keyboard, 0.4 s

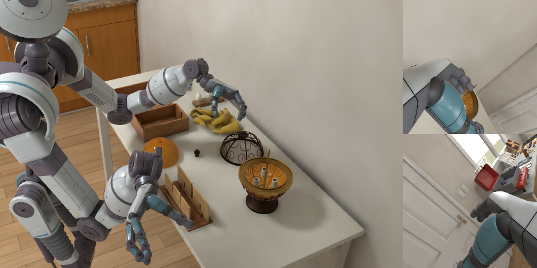R -63 901 782, 69 25 -68, -70 0 -71, 119, tips 21 -14 152, 30 130 154, 6 130 155. L 129 1017 1515, 6 42 -91, -98 -15 -13, 75, tips 22 -9 153, 34 -102 155, 9 -106 154. Base. Camera 1379, 1 59 80, 100 -2 0

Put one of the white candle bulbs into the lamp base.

L> a17 f30 w87 i7 q9 j3 x29 thumb 0 -11 0 index 0 8 0 middle 0 14 0
